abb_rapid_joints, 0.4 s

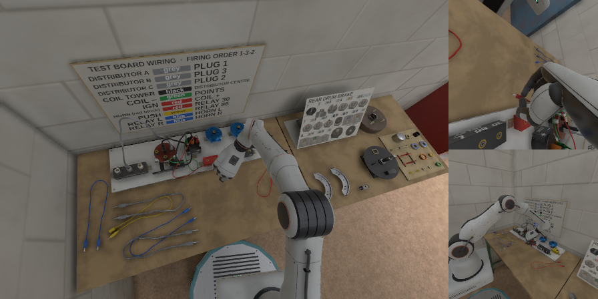R joints -1 47 80 2 91 162, 634 115 57, 25 23 -94, -88 46 -12, 0, tips 25 53 155, 26 78 157, 9 64 91, -14 61 81, -31 59 74. Torso joints 539. Base. Camera 300 244 989, 42 -14 -89, -9 -99 11
MoveAbsJ [-1.1,46.8,80.4,2.0,90.8,161.5], vmax, fine, tool0;
g_MoveTo 0.0;
Set_thumb [24.7,52.8,154.7];
Set_index [26.2,77.6,157.2];
Set_middle [9.4,63.8,90.5];
Set_ring [-14.1,60.7,81.0];
Set_little [-31.3,58.8,73.6];
Set_torso [539.4];
Set_base [0.0,0.0,0.0];

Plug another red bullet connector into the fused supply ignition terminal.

MoveAbsJ [4.4,38.5,100.0,38.8,71.5,146.5], vmax, fine, tool0;
Set_thumb [25.8,64.2,149.1];
Set_index [28.5,66.2,150.7];
Set_middle [9.3,63.7,90.0];
Set_ring [-14.2,61.3,79.9];
Set_little [-31.0,58.7,73.1];
Set_base [-0.1,-0.3,0.0];
